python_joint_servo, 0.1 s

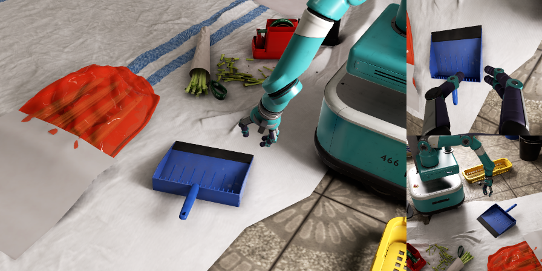R joints -65 76 77 -48 40 -109, 310 368 193, 32 -16 -93, -92 -31 -26, 33, tips 0 -24 122, 10 23 123, -10 23 123. Torso joints 63. Camera -183 1380 1151, 41 -64 -65, -84 -55 1
arm.servo_j([-1.143, 1.323, 1.343, -0.830, 0.699, -1.908])
arm.gripper.move(0.033)
arm.move_thumb(0.000, -0.024, 0.122)
arm.move_index(0.010, 0.023, 0.123)
arm.move_middle(-0.010, 0.023, 0.123)
torso.move(0.063)

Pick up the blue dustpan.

arm.servo_j([-1.144, 1.313, 1.349, -0.828, 0.702, -1.913])
arm.move_thumb(0.000, -0.025, 0.122)
arm.move_index(0.010, 0.024, 0.123)
arm.move_middle(-0.010, 0.024, 0.123)
torso.move(0.054)
